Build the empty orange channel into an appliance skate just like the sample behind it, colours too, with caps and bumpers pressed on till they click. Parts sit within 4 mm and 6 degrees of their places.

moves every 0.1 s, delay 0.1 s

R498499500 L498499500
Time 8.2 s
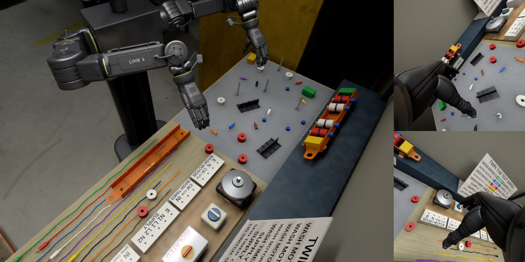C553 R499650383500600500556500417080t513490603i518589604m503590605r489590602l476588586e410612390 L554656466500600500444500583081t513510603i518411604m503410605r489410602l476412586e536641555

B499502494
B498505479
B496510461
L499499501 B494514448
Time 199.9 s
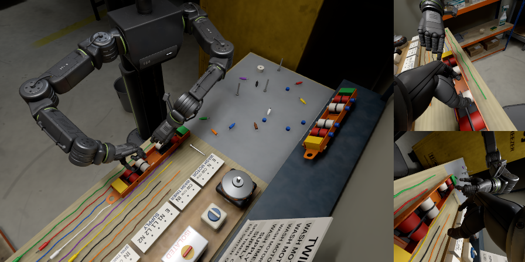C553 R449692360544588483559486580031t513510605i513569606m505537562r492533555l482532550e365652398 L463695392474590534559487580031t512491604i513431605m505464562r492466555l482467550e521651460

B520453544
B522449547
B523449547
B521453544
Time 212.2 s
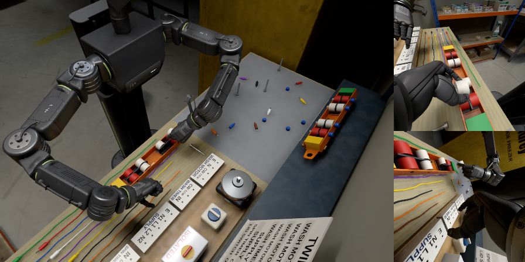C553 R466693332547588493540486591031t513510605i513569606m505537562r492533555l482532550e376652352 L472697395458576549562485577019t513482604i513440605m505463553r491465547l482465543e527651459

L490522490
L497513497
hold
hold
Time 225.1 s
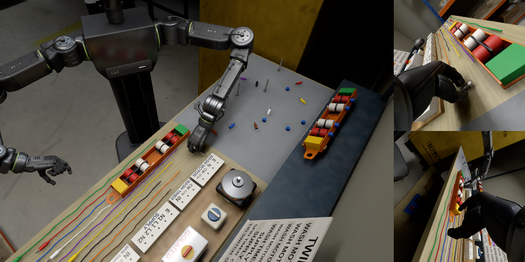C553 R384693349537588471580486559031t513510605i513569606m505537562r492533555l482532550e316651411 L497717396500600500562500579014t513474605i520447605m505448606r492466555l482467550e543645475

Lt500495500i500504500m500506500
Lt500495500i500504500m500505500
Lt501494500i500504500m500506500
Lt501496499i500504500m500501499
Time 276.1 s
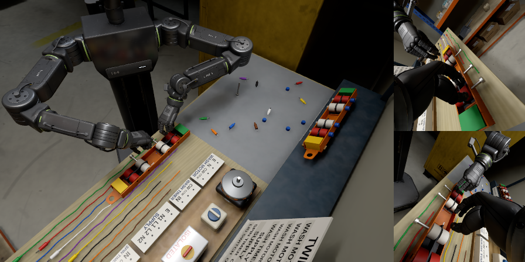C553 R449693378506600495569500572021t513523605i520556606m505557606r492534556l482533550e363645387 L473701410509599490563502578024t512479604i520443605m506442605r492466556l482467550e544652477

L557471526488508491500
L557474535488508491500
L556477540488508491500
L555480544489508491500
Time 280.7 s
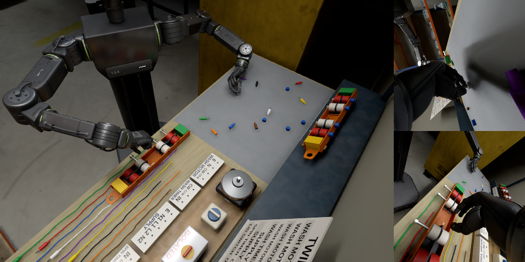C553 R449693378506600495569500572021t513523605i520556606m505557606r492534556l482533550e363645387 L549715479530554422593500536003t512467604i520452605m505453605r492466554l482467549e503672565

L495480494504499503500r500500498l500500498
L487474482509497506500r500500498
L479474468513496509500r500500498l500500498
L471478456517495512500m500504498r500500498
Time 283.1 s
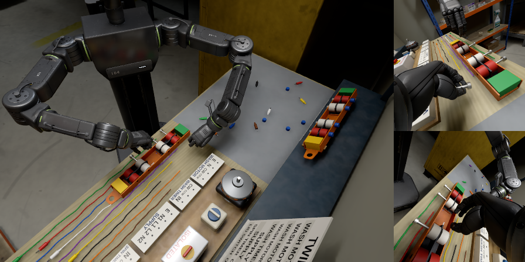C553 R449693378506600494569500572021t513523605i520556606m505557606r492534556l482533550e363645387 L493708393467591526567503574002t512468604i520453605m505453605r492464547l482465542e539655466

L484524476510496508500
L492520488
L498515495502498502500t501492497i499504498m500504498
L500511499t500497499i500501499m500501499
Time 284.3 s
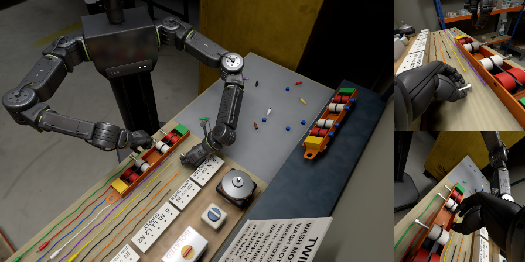C553 R449693378506600495569500572021t513523605i520556606m505557606r492534556l482533550e363645387 L488717385457584534563500578016t512475604i520445605m505449603r492466549l482466544e533661457

L499501500m499489503r500500502l500501505
L499501500m500489503r500500502
Lm500489504
L499500500r500500502l500500501
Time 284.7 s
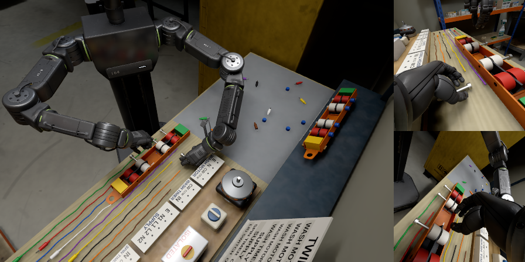C553 R449693378506600494569500572021t513523605i520556606m505557606r492534556l482533550e363645387 L488717385457584534563500578021t513477604i520444605m505445603r492466553l482467549e533661457

L499491501m500490504
L499481502m500490504r500500502
L500469508
R501499501 L502460518m500505499e514477517
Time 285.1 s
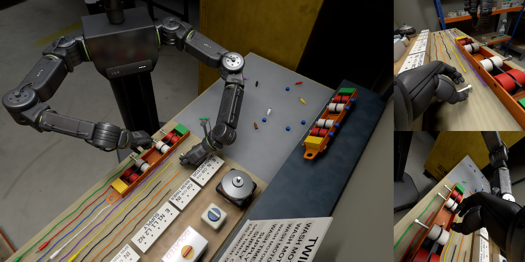C553 R449693378506600495569500572021t513523605i520556606m505557606r492534556l482533550e363645387 L488714385458584534563500578026t513477604i520444605m505435607r492466555l482467550e534659458

R515502503500499501500 L506458534m500508498
R532506504501498501500 L508460549m500508498
R551509504502497502500 L511465559
R565511504502497502500e573508503 L512470562
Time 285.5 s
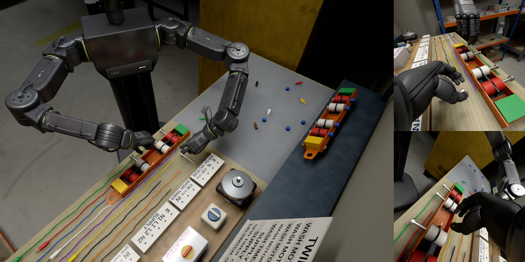C553 R454694378505600495568500573021t513523605i520556606m505557606r492534556l482533550e371646386 L489702395458584534563500578022t513477604i520444605m505443606r492466555l482467550e542652471

R572512504502497503500e585508511 L510475555
R575514505501497502500e592510520 L507480543
R572521507501497502500e593516531 L503487528
R564527510501497502500
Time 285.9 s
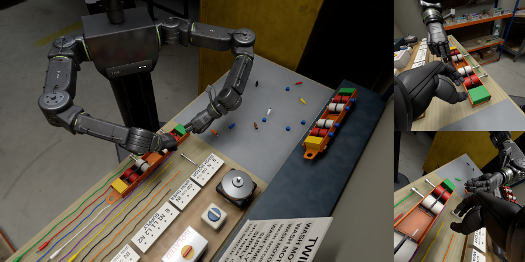C553 R477698379502600499565500576021t513523605i520556606m505557606r492534556l482533550e399649391 L493694411458584533562500578021t513477604i520444605m505443605r492466555l482467550e546649485

R543531512501497501500
R522531512
R506523509500499500500
hold
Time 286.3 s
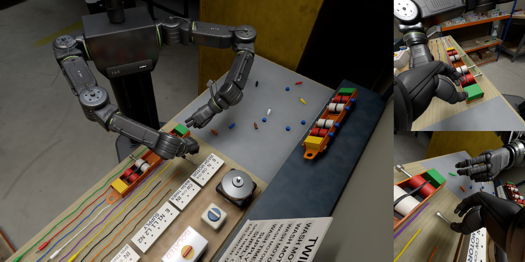C553 R491707382500600501563499578021t513523605i520556606m505557606r492534556l482533550e414656399 L493693413458584534563500578021t513477604i520444605m505443605r492466555l482467550e546648486

hold
R499501502
hold
hold
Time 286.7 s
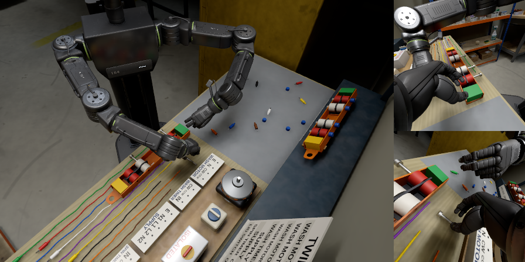C553 R491709383500600500563499578021t513523605i520556606m505557606r492534556l482533550e414656399 L493693413458584534563500578021t513477604i520444605m505443605r492466555l482467550e546648487

hold
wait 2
R497499501
hold
hold
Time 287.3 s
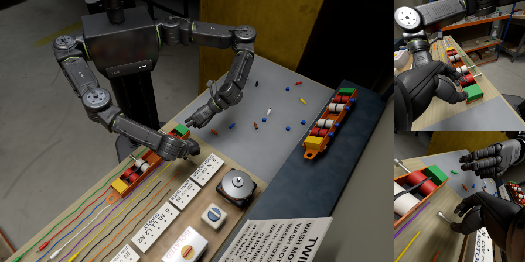C553 R490710383500600500563499578021t513523605i520556606m505557606r492534556l482533550e414656399 L493693413458584534563500578021t513477604i520444605m505443605r492466555l482467550e546648487

hold
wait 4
R496505503
R494512505499499500500
R491517507
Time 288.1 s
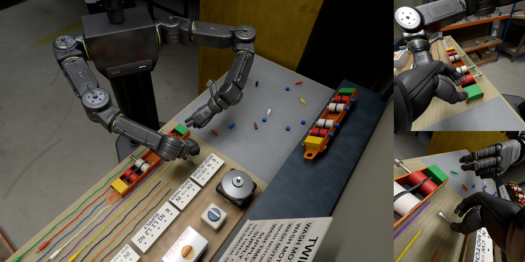C553 R490710383500600500563500578021t513523605i520556606m505557606r492534556l482533550e413657399 L493693413458584534563500578021t513477604i520444605m505443605r492466555l482467550e546648487

R490519507t500503500i500496500m500496500
R491517507t500505500i500494500m500494500
R493514506t500505500i500494500m500494500
R495509504t500505500i500493500m500494500
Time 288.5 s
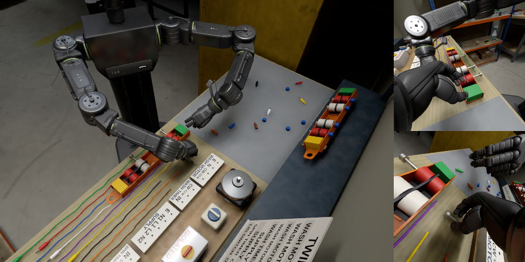C553 R488716385500600499562500578013t513526605i520552606m505552606r492534556l482533550e410660397 L493693413458584534563500578021t513477604i520444605m505443605r492466555l482467550e546648487

Rt500504500i500494500m500494500
Rt500505500i500493499m500494499
Rt500500499i500494499m500494499
Rt500505499i499497499m500498499
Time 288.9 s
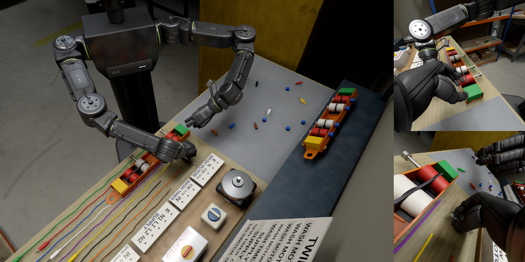C553 R487717385500600500562500578004t513529605i521546606m505547606r492534556l482533550e409661397 L493693414458584534563500578021t513477604i520444605m505443605r492466555l482467550e546648486

Rt501510497i498496498m500497498r500500498l500500499
Rt502515495i498495498m500496497l501500498
Rr500500497
Ri499494497m499494497l501500498
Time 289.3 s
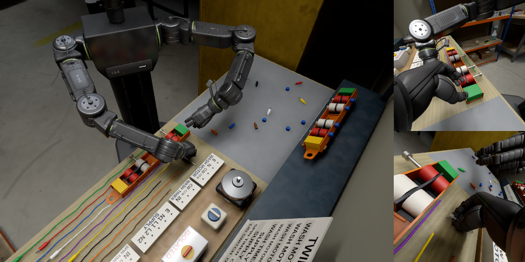C553 R487718385500600500562500578003t513530604i520545606m506546605r492534554l482533548e409661397 L493693413458584534563500578021t513477604i520444605m505443605r492466555l482467550e546648486

Rr500500498l500500498
R498501501
R498501501i498494498r500500498l500500498 Lt500504501i499495501m500503498
Lt500514502i498485502m499514488
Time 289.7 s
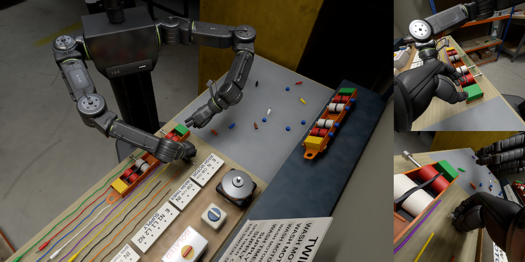C553 R487718385500600499562500578003t512530604i521545605m505546605r492534552l482533546e409661397 L493693413458584534563500578021t513477604i520443605m505444605r492466555l482467550e546648486

Rr500500498l500501498 Lt500525501i496475501m499518474
Lt500528498i496474498m500515466
Rr500501498 Lt500520497i495483497m501506471
Li496492497m501502486
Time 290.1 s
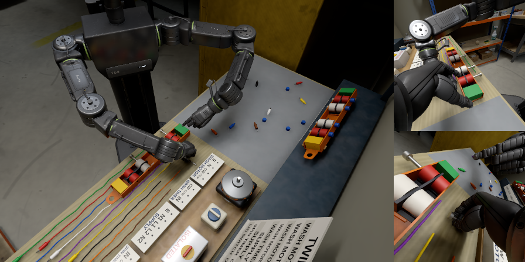C553 R487718385500600500562500578003t512530604i520545605m505546605r492534549l482534544e409661397 L493693413458584534563500578052t512504605i516416606m504463573r492466555l482467550e546648486

Lm501501495
Rr500501499l500501499 Lm500500497
R499499501 L501500500499500499500t500498501i499503501
R498489501e501491497 L513500497496501496500t500492501i500509500
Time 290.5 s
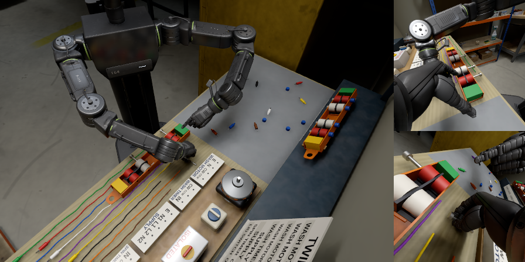C553 R487718385500600500562500578003t512530604i520545605m505546605r492535548l482535543e409661397 L493693413458584534563500578058t512510603i513414605m505464563r492466555l482467550e546648486

R495477500 L528501494492502492500t500489501i500512500
R483463498499501499500t502513496r499501499 L544502492487503488500t500489501i500510500
R469454497 L556503492484504484500i500510500
R454452496499502498500 L563504494482504482500t500496499i500512500e503497515
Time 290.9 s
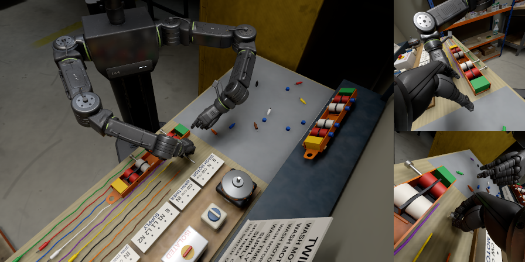C553 R484709385501600499563501578003t513530604i520545606m505546605r491536547l482535543e402655393 L505694411468591525565502576039t513497606i513428606m505463562r492466555l482467550e547648489

R443455495 L566505497481504481500t500497498i500511500e502498517
R435462494499502498500 L568505500481504481500t500493499i500505500e502498520
R430468493 L569506503480504481500t500490500i500503500e502500521
R427473492499501498500 L571506505480504481500t500489500
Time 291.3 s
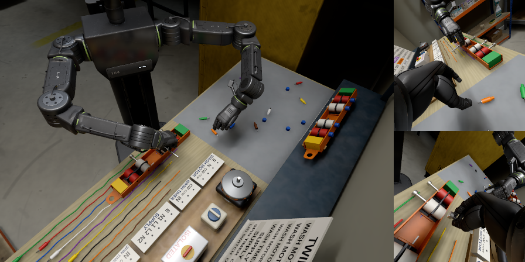C553 R465696382503600497565500576003t513530604i520545606m505546605r491536547l482535543e381647387 L527696409487599506569505572027t513490605i513438606m505464562r492466555l482467550e547648495

R425478492499501499500e428487501 L570506508480504481500t500498500i500505499
R424484491499501499500e430490506 L570507510481504480500t501495499i501509498m500500498r500500498l501500499
R423490491499502499500 L569507512481504480500t500497500i499500500m500500501r499500500l500500501
R424498492499502499500 L569508515480503480500t500496500i500501500m500500501l500500501
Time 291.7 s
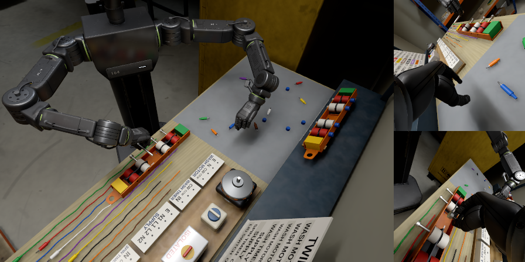C553 R442691379505600495566501575003t513530604i520545606m505546605r491536547l482535543e358644388 L550698411507599485573505568017t513484604i513444604m505464561r492466554l482467549e547649503

R426507492499502498500 L568509517480503481500i500496501r500500501l500500501
R438522494 L568509520480504481500i500498500
R453536495e464515514 L567510522481504480500
R471544497500500500500e482516508 L567512525481503480500e500505510
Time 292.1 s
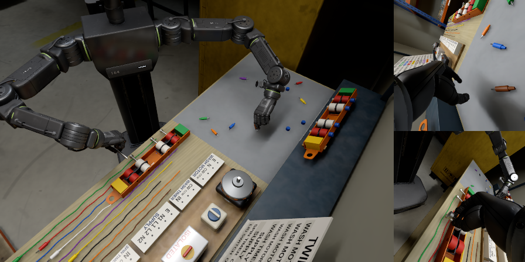C553 R423696377507600494567500574003t513530604i520545606m505546605r491536547l482535543e340647393 L572701416524590464577505564017t513482604i513440605m505464562r492466555l482467550e547651509

R485546498e493516503 L565515528481503480500e498504511
R493542500 L559518535480503481500
R497535501 L549521539481503482500
R498524501 L533520534485502485500
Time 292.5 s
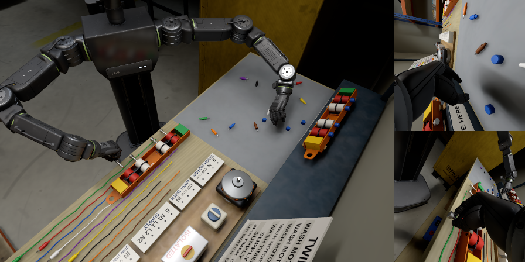C553 R419709377507600494567500574003t513530604i520545606m505546605r491536547l482535543e338652394 L591706424538574445580503560018t513482604i513440605m505464562r492466555l482467550e546652513

L517518523490502488500
L506514513494501492500
hold
hold
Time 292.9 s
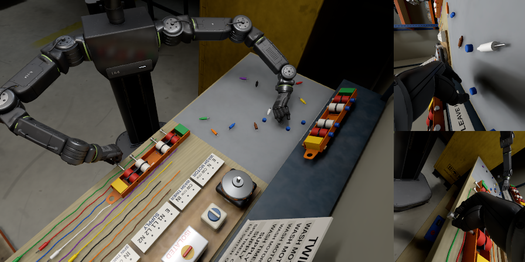C553 R419713377507600494567500574003t513530604i520545606m505546605r491536547l482535543e339653394 L596711430545565438581500559018t513482604i513440605m505464562r492466555l482467550e546654516

hold
L498499501
hold
hold
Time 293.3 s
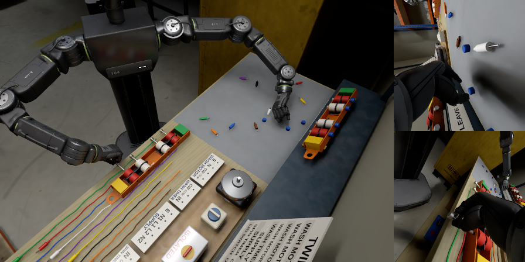C553 R419713377507600494567500574003t513530604i520545606m505546605r491536547l482535543e339653394 L596712430545564438581500559018t513482604i513440605m505464562r492466555l482467550e546654516

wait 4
R500500500
Rt501514495m500495498
hold
hold
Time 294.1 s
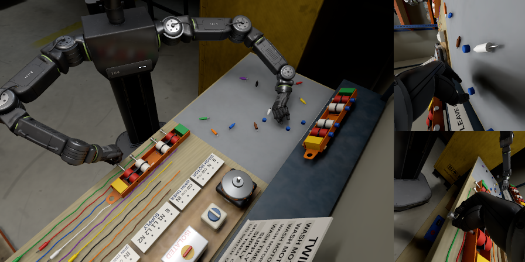C553 R419713376507600494567500574003t512530604i520545606m505547606r491536547l482535543e339654394 L596712430545564438581500559018t513482604i513440605m505464562r492466555l482467550e546654516

hold
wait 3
R499499500500501500500 L502503496
R500500500 L505508491
R501500499 L508512487e501520479
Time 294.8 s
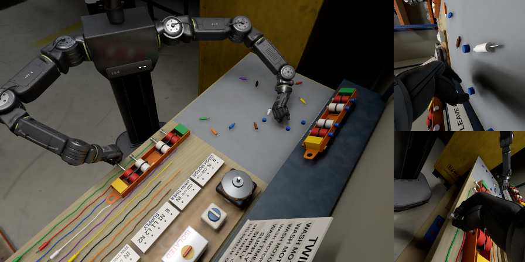C553 R419713376507600494567500574003t512530604i520545606m505547606r491536547l482535543e339654394 L597712430545564438581500559018t513482604i513440605m505464562r492466555l482467550e546655514

R502500498 L509514486t500497500i500501500e500523477
R503500497 L508514488t500495500i500504500e499522479
R503499498 L506511491t500495500e499518482
R503499498 L503507494t500495500i500504500
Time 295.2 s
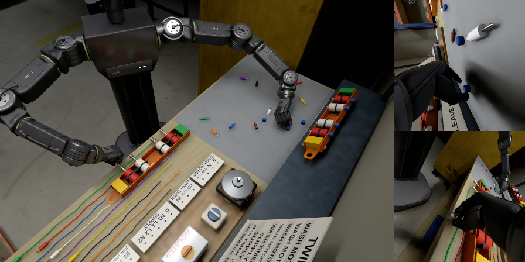C553 R420713375507600494568500574003t512530604i520545606m505547606r491536547l482535543e340654393 L600717425545564438581500558013t513478604i513442605m505464562r492466555l482467550e546662508

R502499498 Lt500496500i500504500
Lt500496500i500504500
Lt500496500i500504500
Lt500495500i500504500
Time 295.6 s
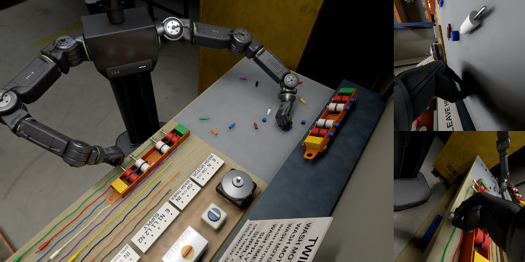C553 R421713375507600494568500574003t512530604i520545606m505547606r491536547l482535543e341654393 L600718424545564438581500559007t512474605i513446605m505464562r492466555l482467550e546663506

Lt500497499i500503499
Lt501493497i501507497m500500498r500500499l500500498
Lt502490497i502510497m500500497r500500497l501500498
Lt501494498i501505498
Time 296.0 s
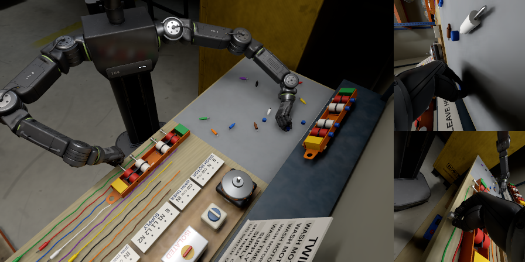C553 R421713375507600494568500574003t512530604i520545606m505547606r491536547l482535543e341654393 L600718424545564438581500559005t512473604i513447605m505464561r492466555l482467549e546663506

Lt501496499i501503499m500500497l501500498
R500499500 L499497501m500500497r500500498l500500498
R504499497t503514495m499494497 L498489500501500501500r500500498
R509499493 L494480500503499503500i500504499m500500498l500499499
